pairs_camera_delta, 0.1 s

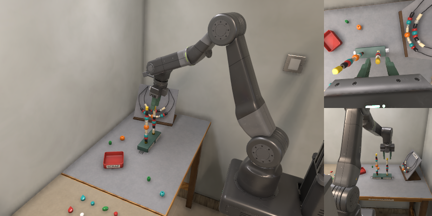R -37 -13 1192, -21 83 51, 40 -41 82, 40. Base. Camera 748, 5 -88 -47

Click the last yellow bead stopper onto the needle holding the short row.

position x=+15 y=-31 z=-24 rotation rx=-0.6 ry=+0.8 rz=-1.6 grip=+40 | base forward=+0 left=+0 turn_left=+0.0
